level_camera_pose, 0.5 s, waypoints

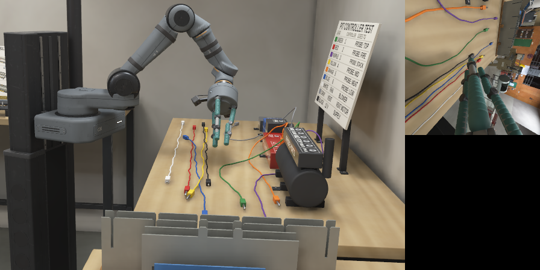R 66 383 1527, -6 64 -77, 60 -59 -54, 28. Base. Camera 1347, 1 23 97, 100 -3 0
R517596632494564423560441446028 B500500500

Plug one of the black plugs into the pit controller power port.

R507605618502550413587457477028
